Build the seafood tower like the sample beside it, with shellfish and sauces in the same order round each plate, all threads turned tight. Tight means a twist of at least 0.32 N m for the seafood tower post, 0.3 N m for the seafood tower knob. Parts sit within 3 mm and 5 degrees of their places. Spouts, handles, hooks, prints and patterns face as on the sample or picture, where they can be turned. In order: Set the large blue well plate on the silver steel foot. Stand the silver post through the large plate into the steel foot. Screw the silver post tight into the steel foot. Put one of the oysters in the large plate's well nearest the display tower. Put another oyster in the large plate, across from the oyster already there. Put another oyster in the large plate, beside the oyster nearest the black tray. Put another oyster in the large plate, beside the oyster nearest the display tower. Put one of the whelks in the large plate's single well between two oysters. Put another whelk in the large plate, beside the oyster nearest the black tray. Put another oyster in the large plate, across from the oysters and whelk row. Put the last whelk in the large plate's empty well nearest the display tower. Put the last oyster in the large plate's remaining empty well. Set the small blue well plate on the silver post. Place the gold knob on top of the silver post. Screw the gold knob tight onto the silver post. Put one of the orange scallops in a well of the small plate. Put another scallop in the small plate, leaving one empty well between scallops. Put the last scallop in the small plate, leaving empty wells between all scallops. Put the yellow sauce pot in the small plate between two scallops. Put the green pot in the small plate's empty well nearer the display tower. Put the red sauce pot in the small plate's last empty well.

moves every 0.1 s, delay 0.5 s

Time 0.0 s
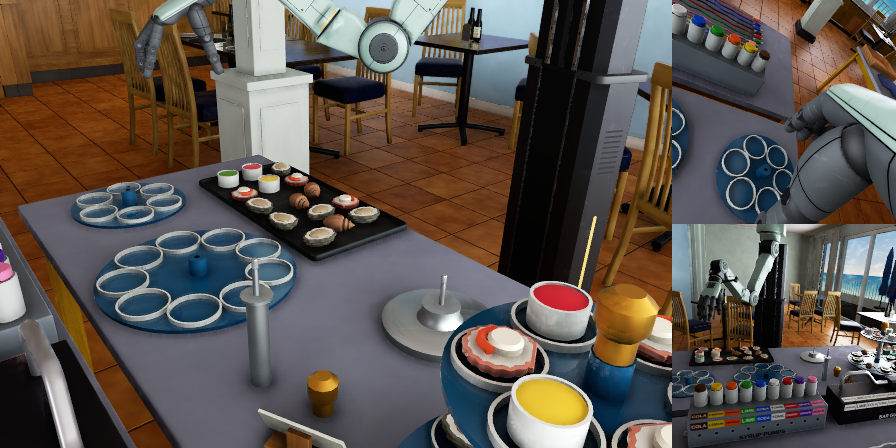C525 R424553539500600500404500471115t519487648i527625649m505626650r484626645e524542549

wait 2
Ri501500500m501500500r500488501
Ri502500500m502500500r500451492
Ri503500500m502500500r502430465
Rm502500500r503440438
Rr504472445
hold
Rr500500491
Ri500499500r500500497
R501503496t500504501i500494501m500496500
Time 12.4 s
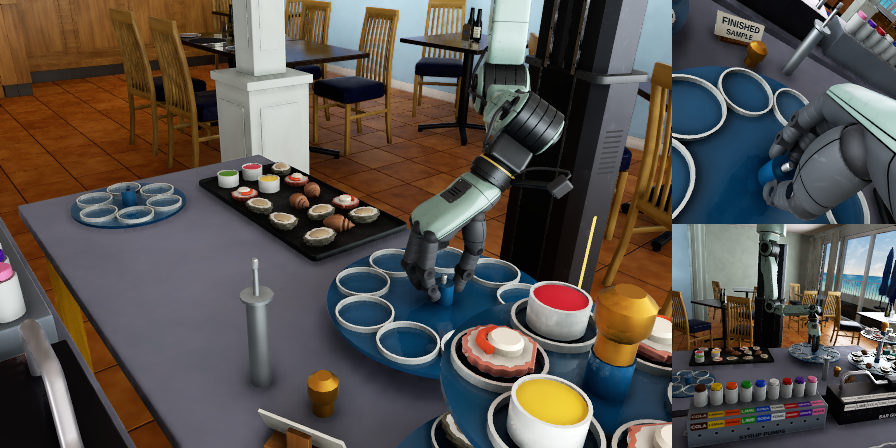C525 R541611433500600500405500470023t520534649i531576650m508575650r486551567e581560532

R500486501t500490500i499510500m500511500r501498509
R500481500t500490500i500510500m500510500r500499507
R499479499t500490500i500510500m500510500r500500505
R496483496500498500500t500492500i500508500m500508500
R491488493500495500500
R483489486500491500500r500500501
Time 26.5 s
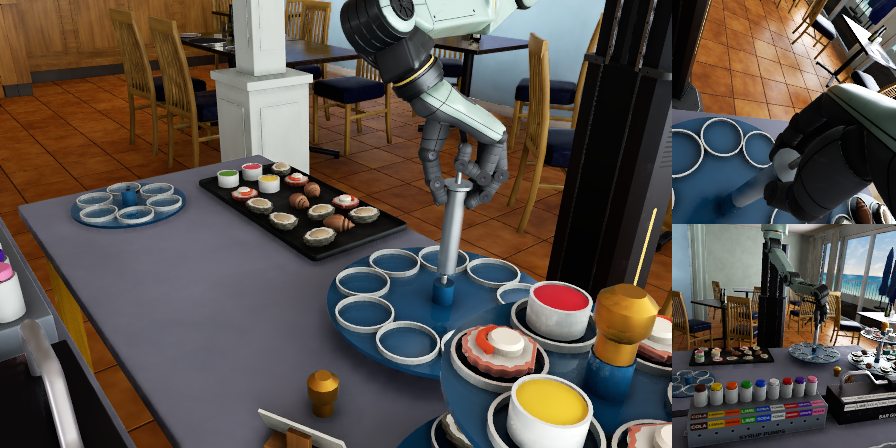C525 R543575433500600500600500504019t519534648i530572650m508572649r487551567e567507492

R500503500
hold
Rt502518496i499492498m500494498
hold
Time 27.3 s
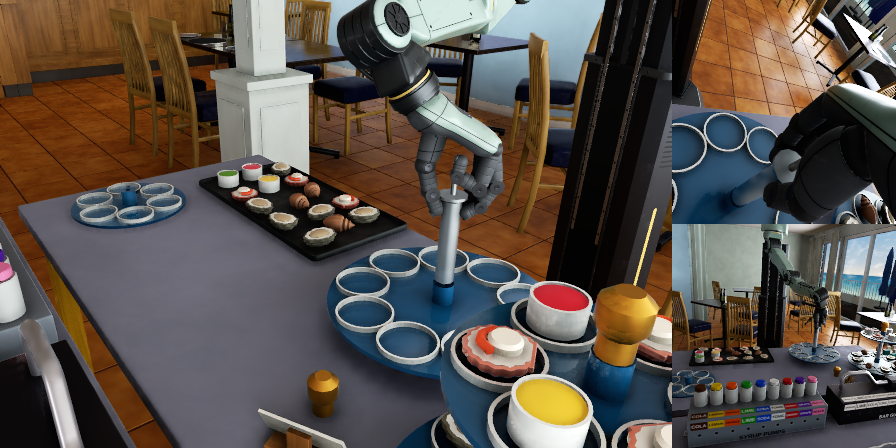C525 R542579433500600500600500503020t519532648i530571649m508571649r487551567e566504492

R501500501500525500500t505539485i497481492m499482492r500500499
R502500501500530501500i497480492
R502500501500534501500
R502500501500536500500
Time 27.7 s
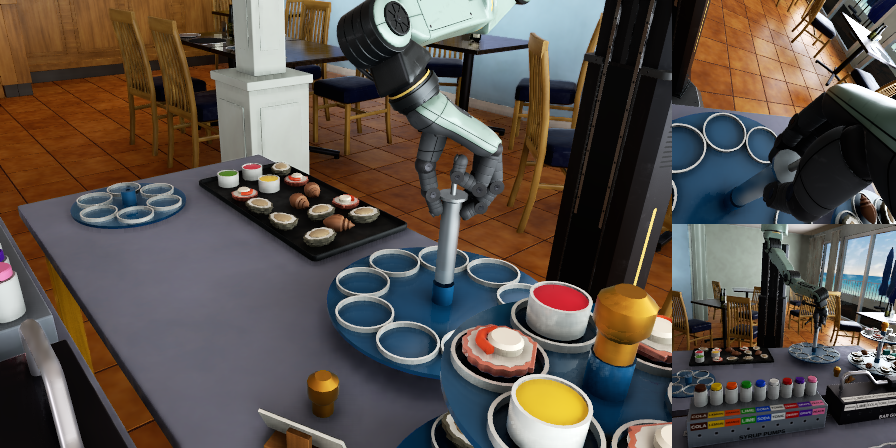C525 R542579433500600500600500502019t519533649i530571650m508572649r487551568e566505492

R502500501500538500500
R502500502500539501500
R502500502500541501500
R502500502500541501500
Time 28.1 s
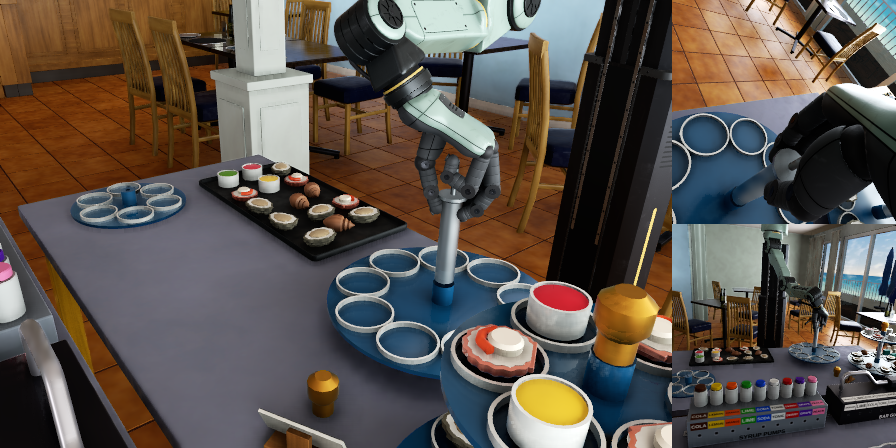C525 R542579433500600500594500467018t519534648i530571650m508572650r487551567e569517501

R503500502501539501500
R503500502501538500500
R503500502500536500500
R503500502501534500500
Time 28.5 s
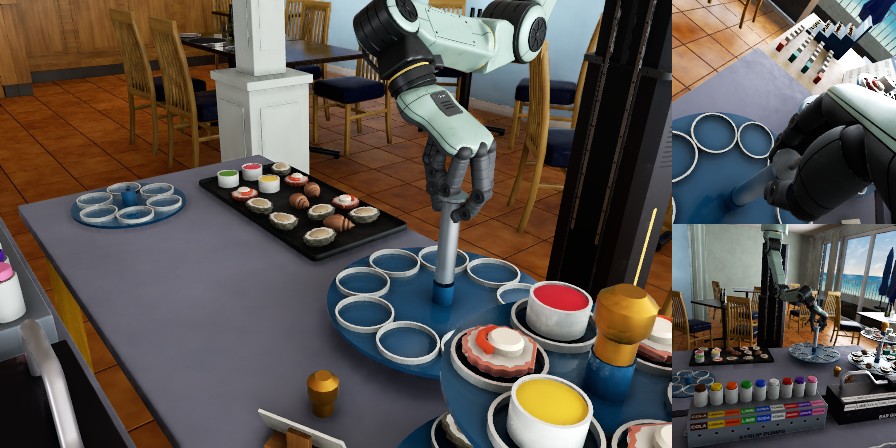C525 R542579433501600500567499426018t519534648i530571650m509572650r487551567e579532515

R503500502501534500500
R503500502501534500500t506537485m498480490
R503500502501533500500
R503500502501532500500
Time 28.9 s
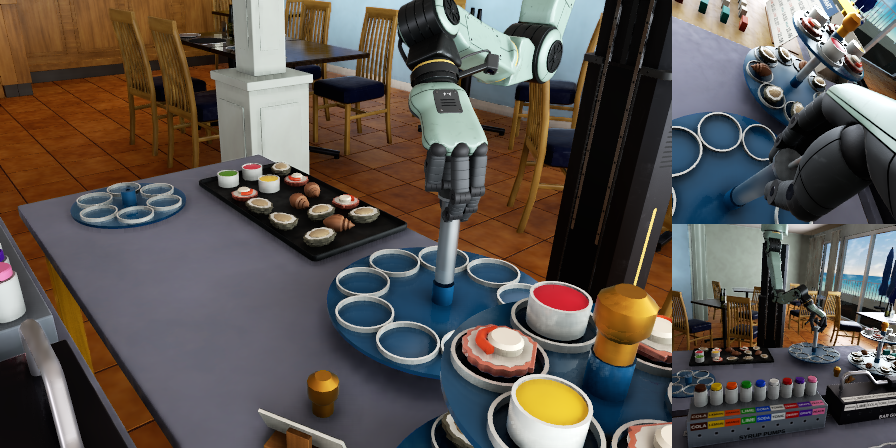C525 R541579433500600499506499400018t519535648i530572650m509572650r487551567e591542525

R503500502501532500500
R503500502501533499500
R503500502501534499500
R503500502501534499500
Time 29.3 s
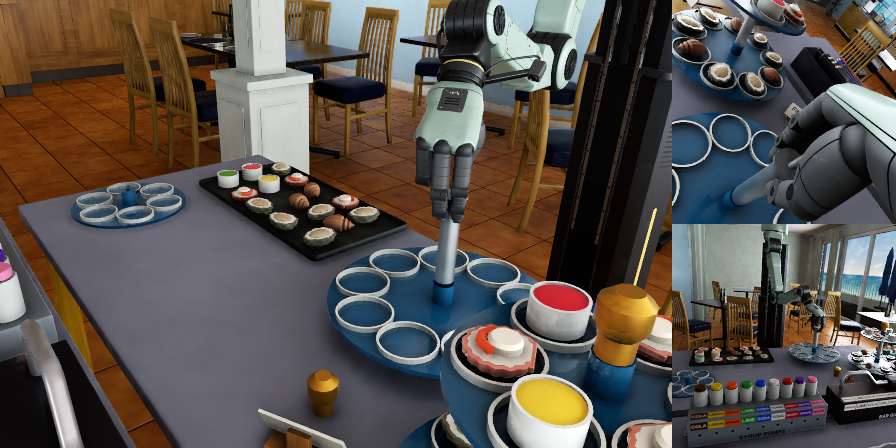C525 R541579433500600499455499411018t519535648i530572650m508573650r487551567e600546529

R503500501501536499500
R503500502501538499500
R503500502501539499500
R503500501501540498500
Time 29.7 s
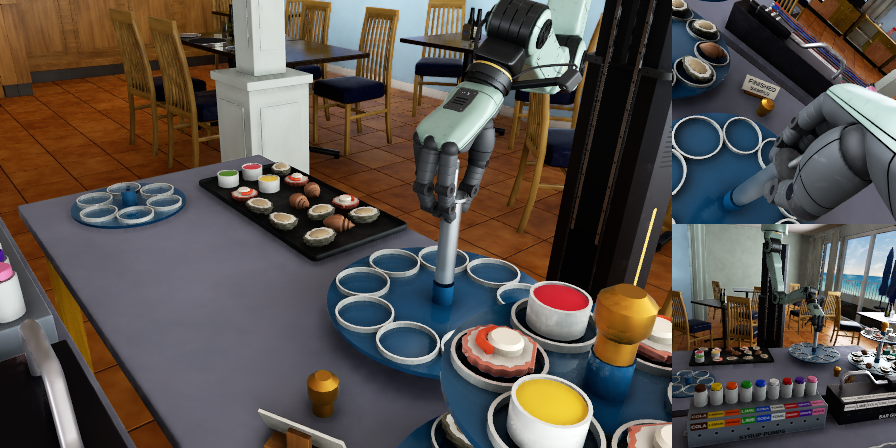C525 R541579433499600498418498443018t520535648i530572650m507572650r487551567e605546527

R503500501501541498500
R503500501501535499500
R503500501500527499500
R503499502500516498500
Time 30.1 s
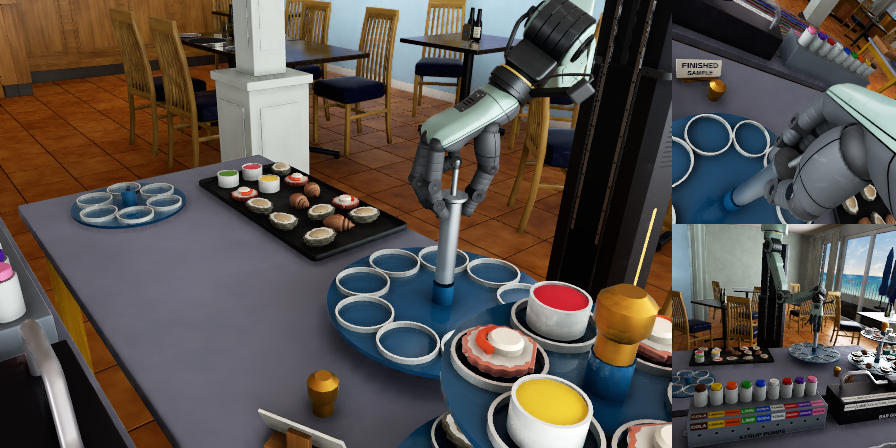C525 R541579433499600498400498494018t520535648i530573650m507572650r487551567e605542518

R503499502500506498500
hold
hold
R501498501500500500500t503536486i497478491
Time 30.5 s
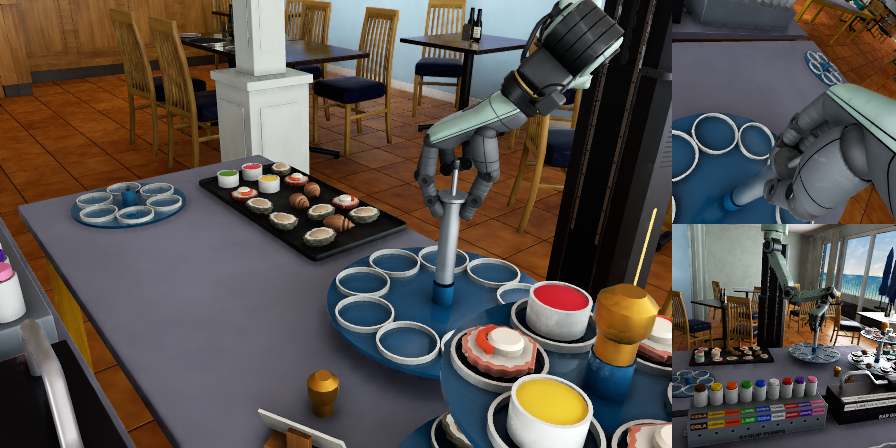C525 R541579433498600500413498549018t521535648i530573650m507572650r487551567e601533502

hold
hold
hold
R500499501500500500500
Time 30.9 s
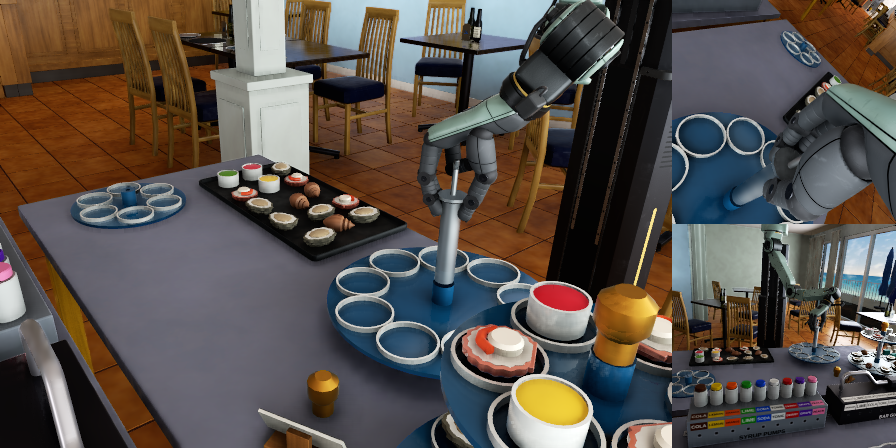C525 R541579433499600500421499561018t521535648i530573650m507572650r487551567e599530498

hold
hold
hold
R502499501499499499500t501530490i496482494m500485493
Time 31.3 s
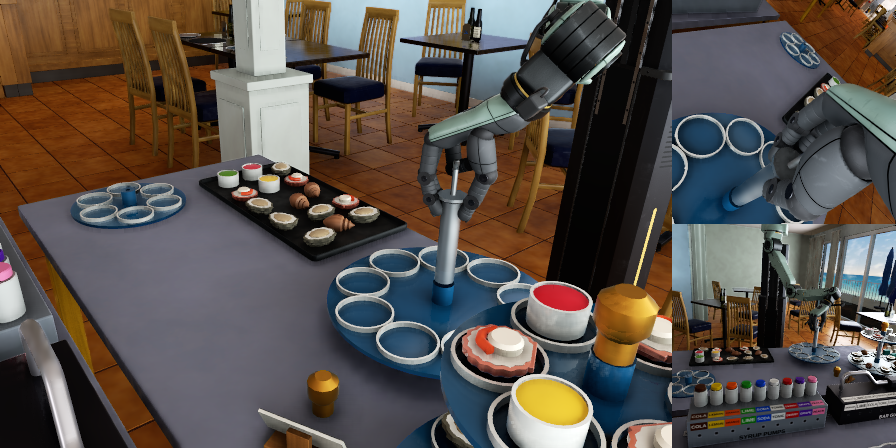C525 R541579433498600501421498561018t521535648i531572650m507572650r487551567e599530498

R503500501498497498500t500512497i499493498m500494498
R503501501499495498500t500499500i501500500m499500500
R503501501500492499500i500500499m499500500
R502501501500484499500t499500500i500500499m500501500
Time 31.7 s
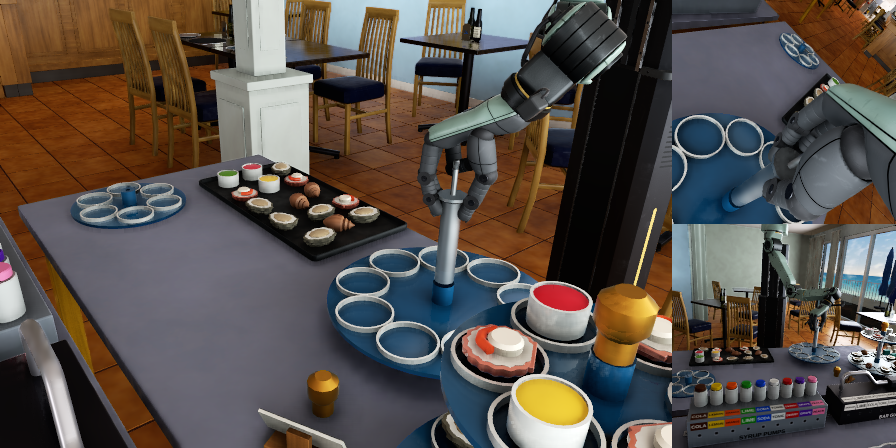C525 R541579433498600501421497561018t521535648i531572650m507572650r487551567e599530498

R502501500499475500500t499499500i499500500
R501501500499467500500t499497500i499501500m500502500
R501501500500461500500t499495500i499506500m500508500r500499503
R501501499500460500500t498497500i499506499m500510499r500499506
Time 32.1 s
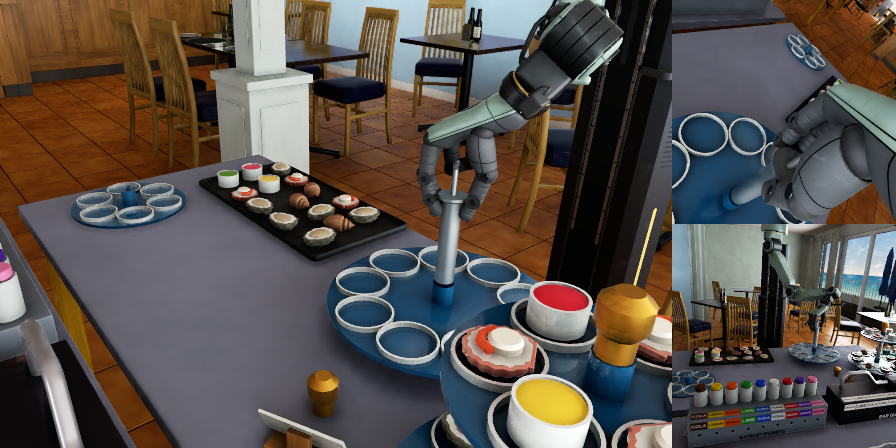C525 R541579433499600500419499558020t522534649i532573650m508572650r487551567e600531499

R501501499499462500500t498500500i499505499m501507500r500499506
R500500500499464500500i500501500m501502500r500499507
R500500501499465500500m500499500r500499506
R500500501499466500500t500501500r500499505
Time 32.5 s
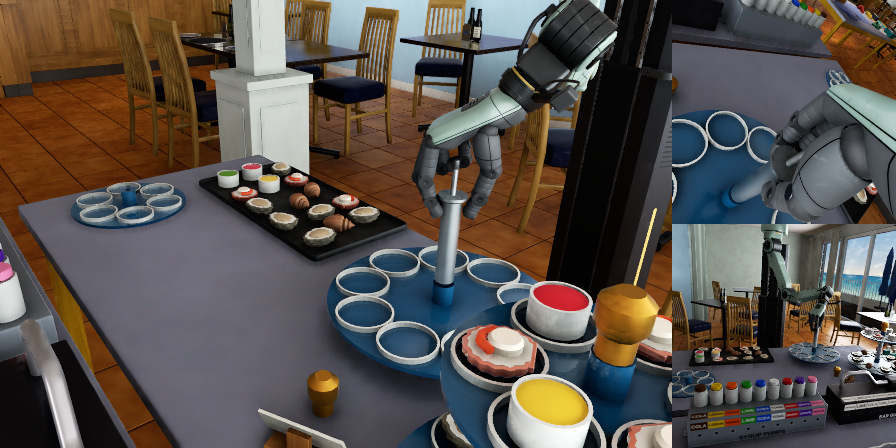C525 R542579434500600500402500519025t522532649i531577651m507574650r487551567e603538509

R500500500500467500500i500499500m500499500r500499503
R500500499500468500500
R500500500499468500500
R500500501499467500500
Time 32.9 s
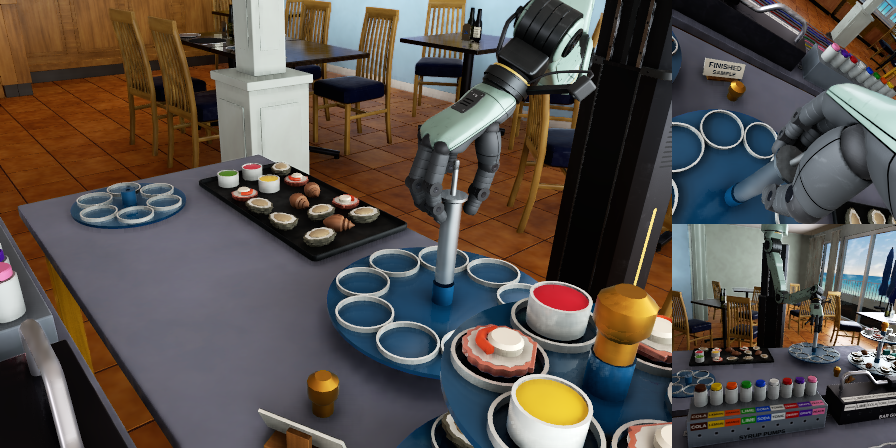C525 R542579433500600500407500462033t520530649i531583650m508583650r487549575e605544522

R500500501500467500500
R500500500500468499500
R500500499500467499500
R500500500500465499500
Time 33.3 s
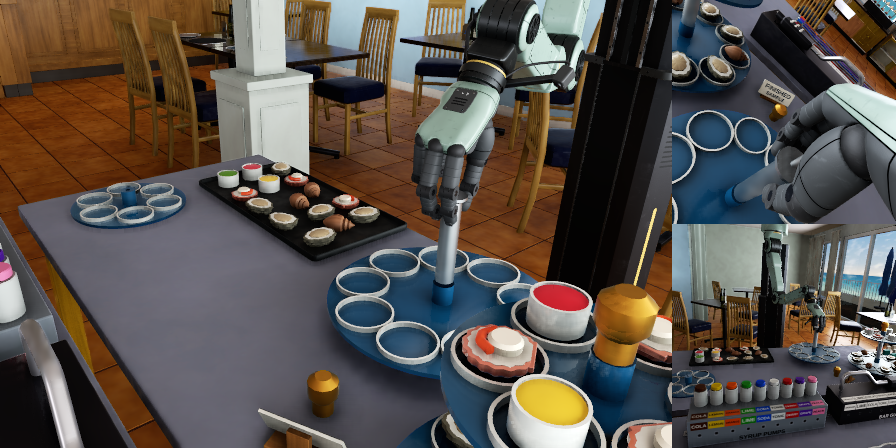C525 R542579433499600501438500422031t520531649i531581650m508581650r487548579e603546528

R499500500500464499500
R499500500500463499500
R500500500500462499500
R500499501500461500500
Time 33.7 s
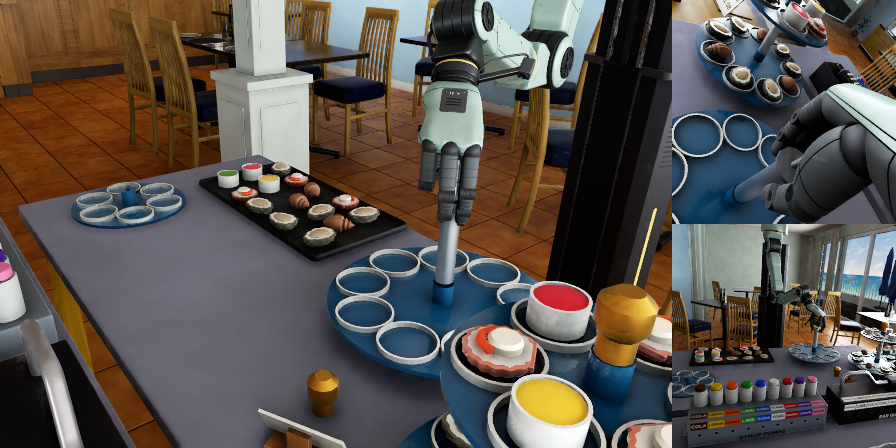C525 R542579433499600500483500401031t520531649i531581650m508581650r487548579e597545528

R500499500501461500500
R500500500501461500500
R501500500501463499500
R501499500501465499500
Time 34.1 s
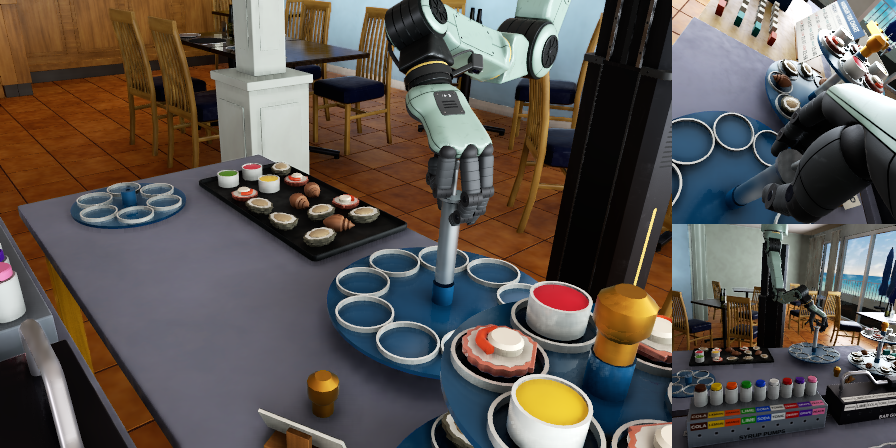C525 R542579433499600500539500408031t520531649i531581650m508581650r487548579e586539521

R500499500500468500500
R500499500500473500500
R500499500501479500500
R500499500501489501500t499501500
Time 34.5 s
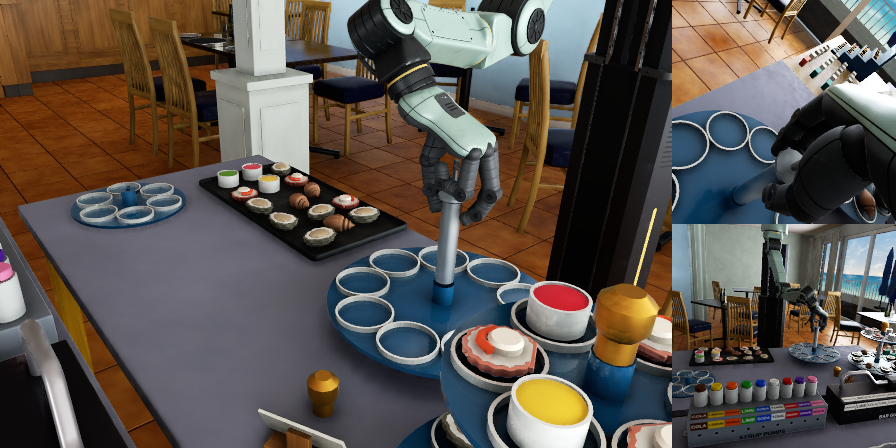C525 R542580433499600499584500446031t520531649i531581650m508581650r487548579e575527509

Rt498501500
hold
R500500500500500500500
hold
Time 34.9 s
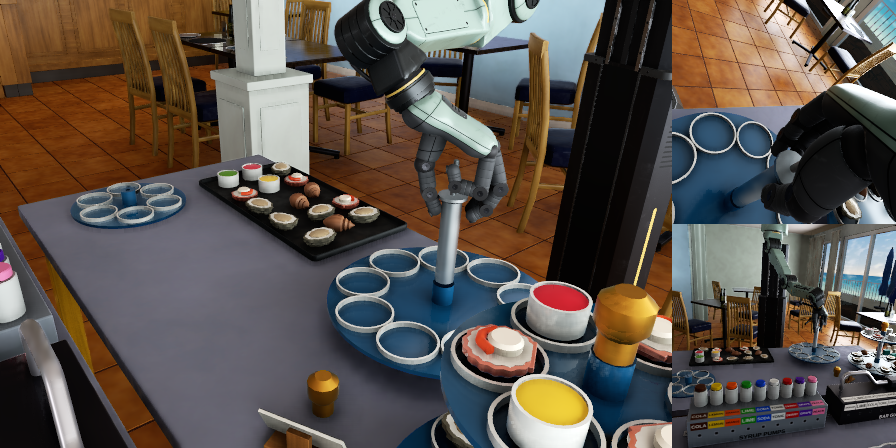C525 R542579434500600499599499489032t520530649i531581650m508581650r487548579e567512497

hold
R501500500500502500500t500501500i500497500m500498500
R501500500500504500500i500494500m500495500
R500500500500506500500
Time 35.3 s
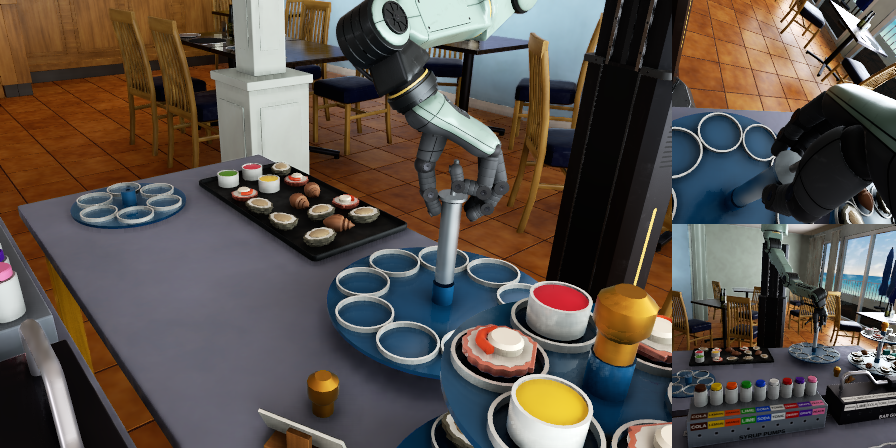C525 R542579434500600500600500495032t519530649i531581650m508581650r487548579e567508494

R500500500500510500500i500494500m500495500
R500500500500519500500i500494500m500495500
R500500500500528500500i500494500m500495500
R500500501499533500500i500494500m500495500
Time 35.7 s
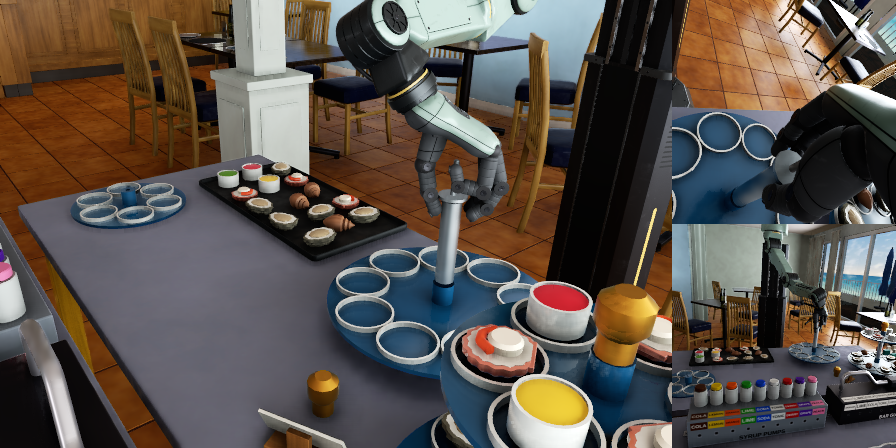C525 R542579434500600500600500493031t519530649i531580650m508580650r487548579e567509494

R500500501499535500500t501503500i500498500m500499500
R500501501500537500500t502518496i498494497m499493497r500500499
R499501501500539500500t504532490i497488494m499486493r500500496
R499501501499541500500t506540484i497482492m499481490
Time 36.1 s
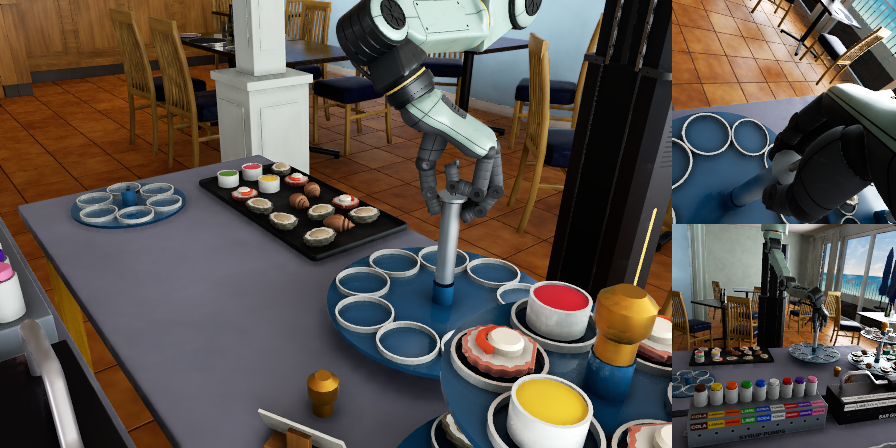C525 R542579433500600500597500476025t519530649i531573650m508575650r487548579e569515499

R500500501499541501500t505537485r500500496
R500500501500539501500t505537486i496481493m499479490r500500497
R500500501500538500500m498478489r500500497
R500500501500536500500r500501497
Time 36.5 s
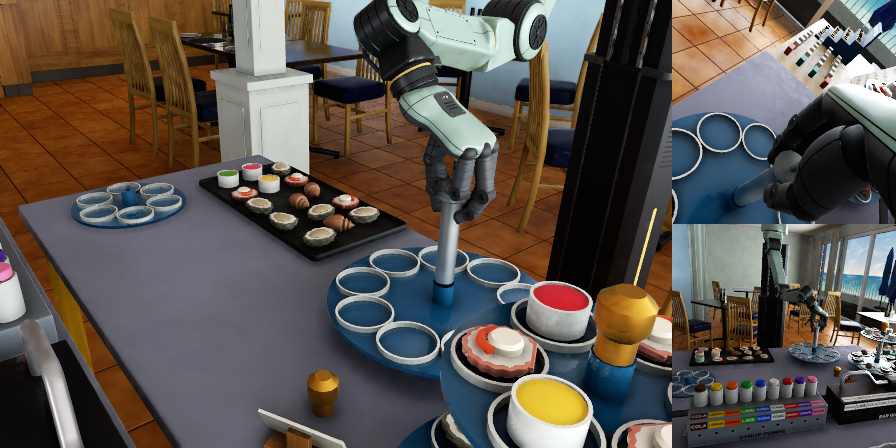C525 R542579433500600501566500425020t518533649i531570650m508573650r487548579e577529512

R500500501501534501500
R500500502501533501500i496480492r500501497
R500500502501533500500
R500500502501533500500r500501497
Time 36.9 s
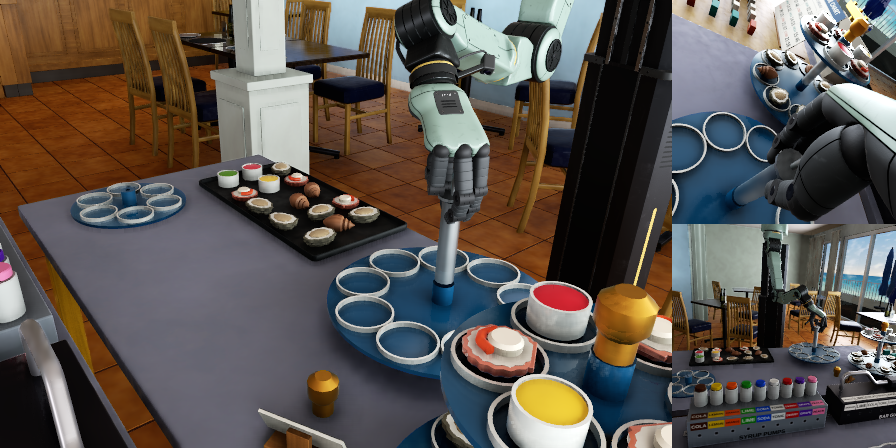C525 R542579433500600500511500401018t519535648i531570650m509574650r487548574e589541523

R500500503501533501500
R500500503501533501500
R500500503501533500500t504535486i497479491r500502499
R501500503502533499500
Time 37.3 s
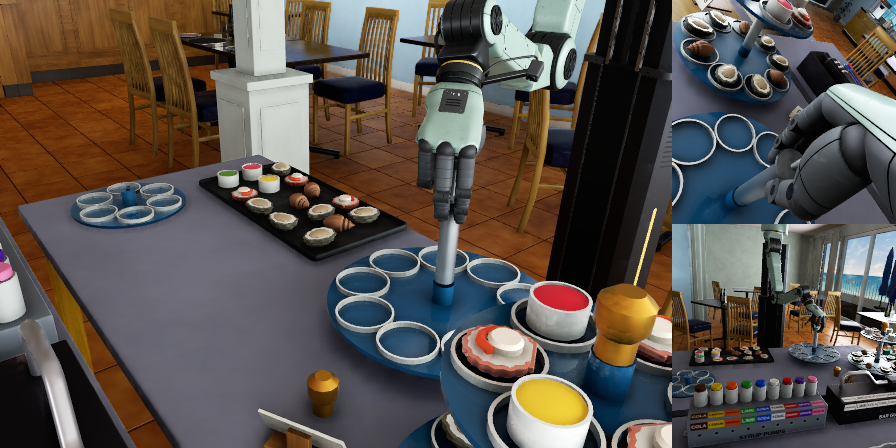C525 R542579433500600499460499408018t519536648i530571650m508574650r487549570e599545529

R501500503502533499500
R501500504501535500500
R502500504501537500500
R502500504502538499500
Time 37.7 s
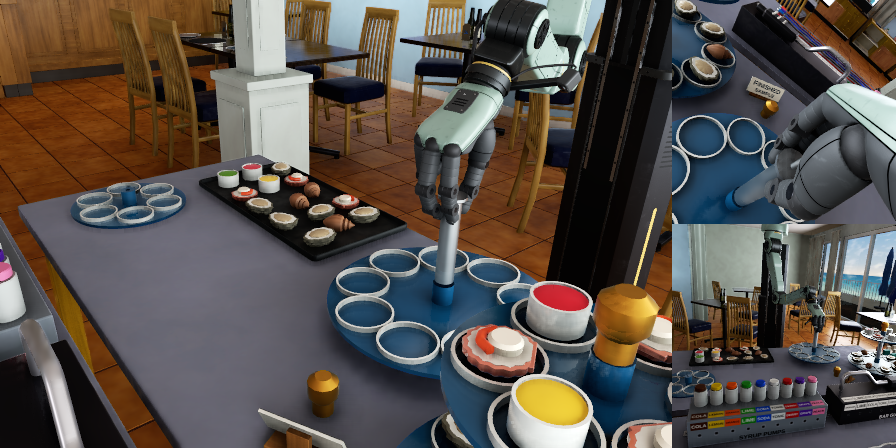C525 R542579433499600498424499434018t519536648i530571650m508574650r487550568e604546528

R502500504502540498500
R502500504501541499500
R503500504501535499500
R503500503501526499500
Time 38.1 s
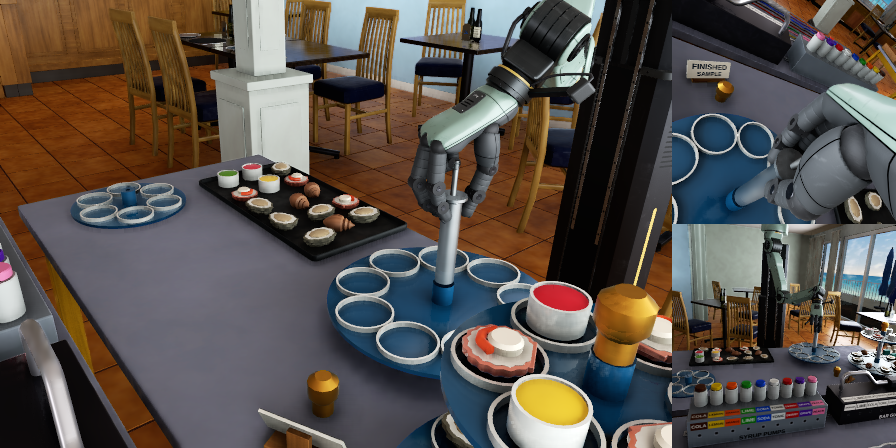C525 R541580433499600498401499488017t520536648i531570650m508574650r487552567e605544520

R503500503501515499500
hold
hold
R501499501500500500500
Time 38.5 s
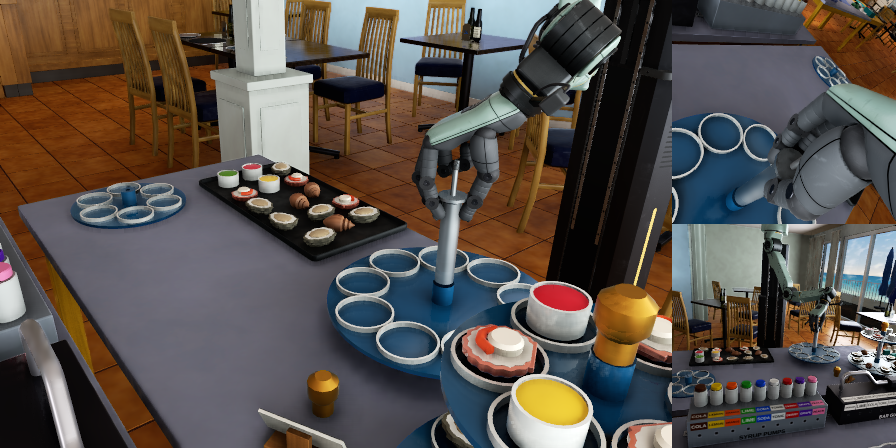C525 R541580433498600499411499546017t520536648i531570650m508574650r487552567e602535505

hold
hold
hold
R500500500500500500500
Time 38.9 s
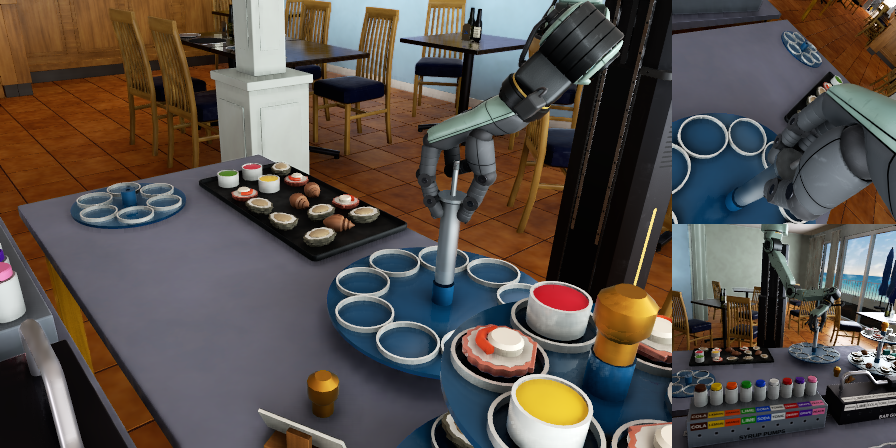C525 R541580433498600500421499561017t520536648i531570650m508574650r487552567e599530498

Rt502535486i496480492m499477489
R501499501
hold
hold
hold
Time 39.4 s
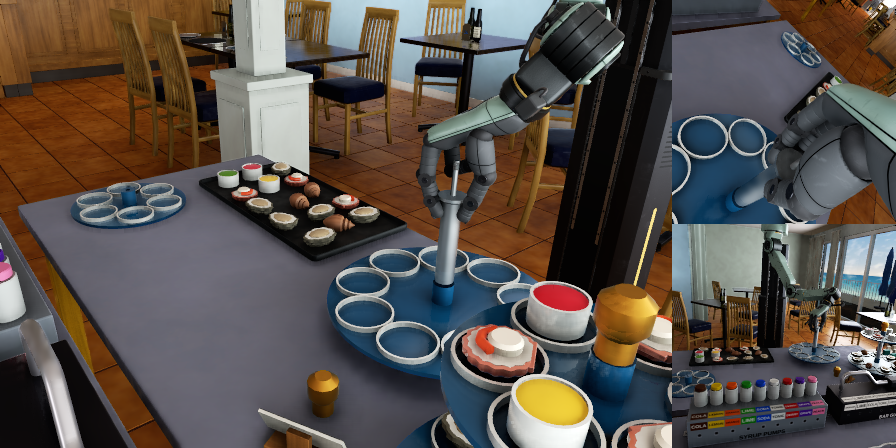C525 R541580433498600500421498561017t520536648i531570650m508574650r487552567e599530498

R502500501500498499500t501523493i497488496m496486494
R504500502500497498500t500504499i500498499m499497499
R504500502500495498500t500499500i500500499m501500500
R504500503500492499500i499500500m501500500
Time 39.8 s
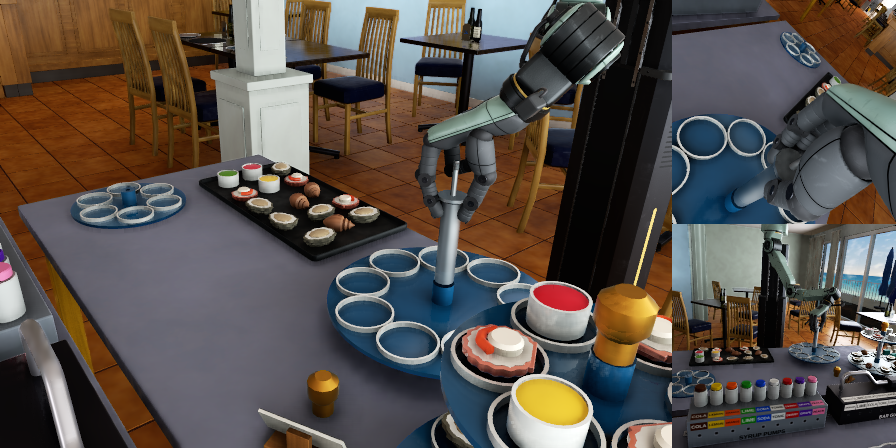C525 R541580433498600500421498562018t520535648i531570650m512574650r487552567e599530498

R503500502500485500500t499499500i499500500m501500500
R502500501500476500500t499499500
R502501501500467499500t499495500i499501499m501503499
R501501500500461499500t499494500i499507499m499507499r500498505
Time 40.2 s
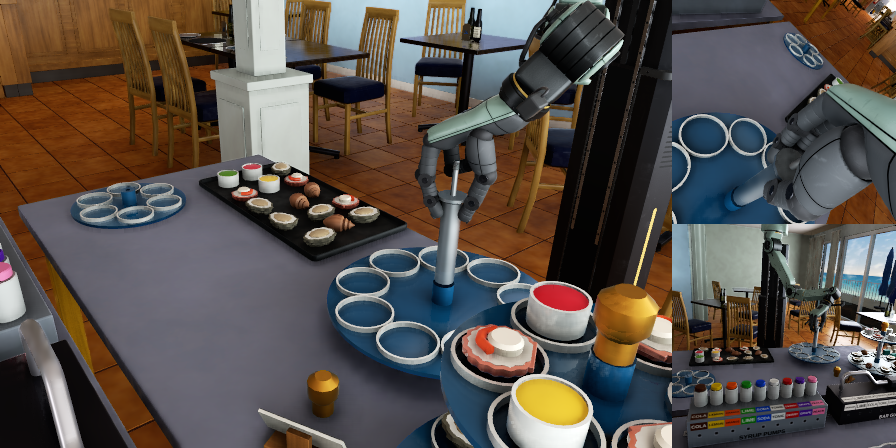C525 R541579433499600500419499559020t520534648i532571650m511575651r487552567e599530498

R501501499499460500500t499497500i499507498m499508498r500499506
R501501500499462501500t500501500i498506498m496504499r500499506
R500500501500463501500i499502500m497500500r500499506
R500500501500465500500t500502500i499499501m498498501r500498505
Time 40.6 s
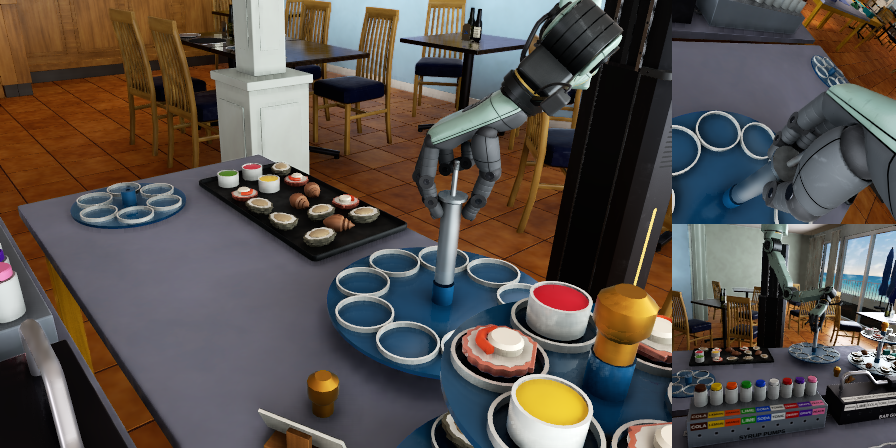C525 R542579434500600500406500534024t520533648i533575651m512576651r487552567e602535505

R499500500499467500500i500498501r500498505
R499500500499467500500
R500500500499467500500
R500500500499467500500
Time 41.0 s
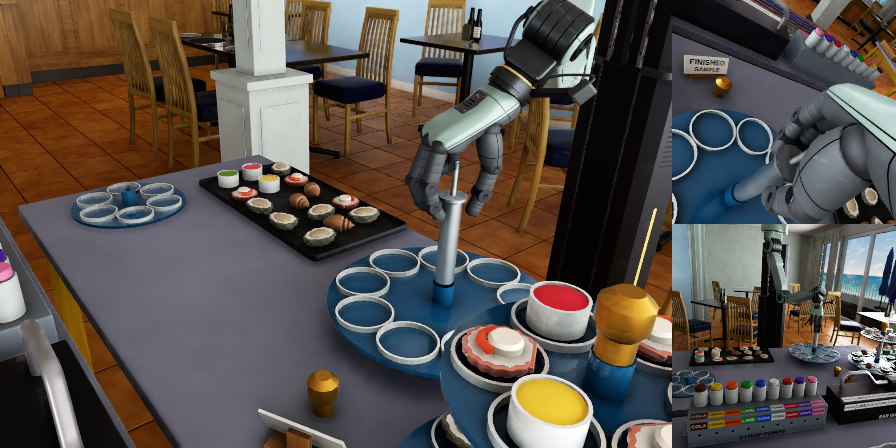C525 R542580433500600500403500475035t519529648i531583649m509584649r487551574e605543519

R500500501500467500500
R500500501500467499500
R499500500500468499500
R499499500500467500500
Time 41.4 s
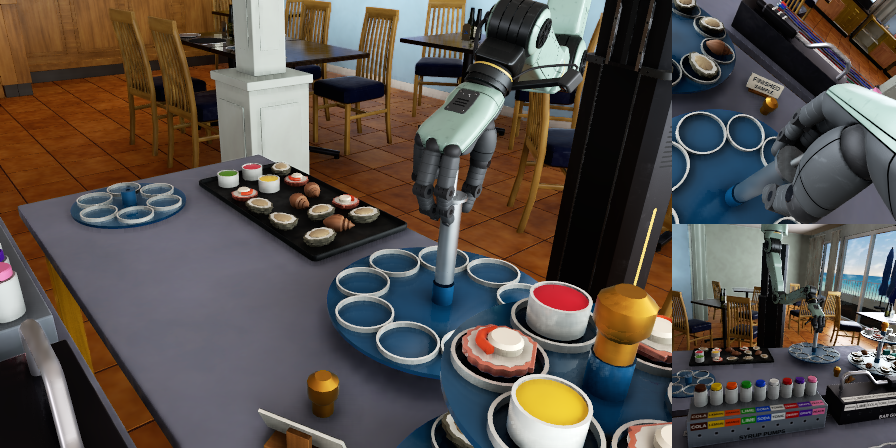C525 R542580433499600500428500430032t520531648i530581650m508582650r487548579e604546527

R500500500500465500500
R500500500500464499500
R499500500500463499500
R499499500500462499500
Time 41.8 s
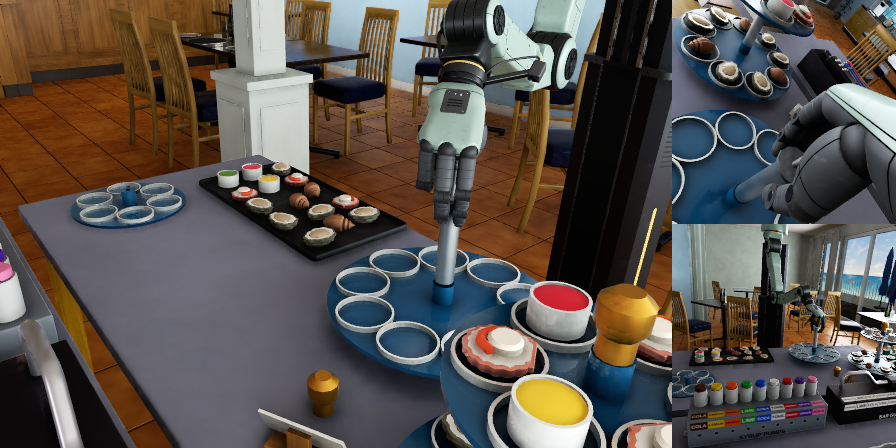C525 R542580433499600500471500404032t520531648i530581650m508582650r487548579e599545529

R500499500501461499500
R500500500501461500500
R500500500500461500500
R500499500500463499500
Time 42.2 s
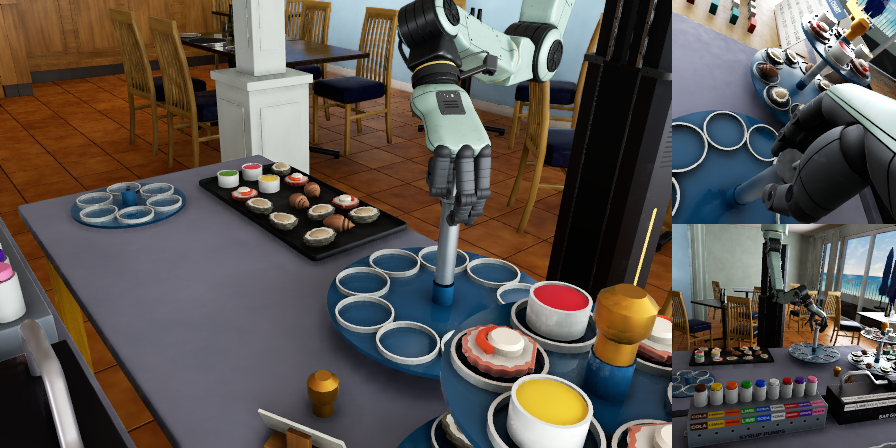C525 R542580433499600500525500403032t519531648i530581650m508582650r487548579e590541524

R500499500501465500500
R500499501501468500500
R501499500501472500500
R501499500501479500500
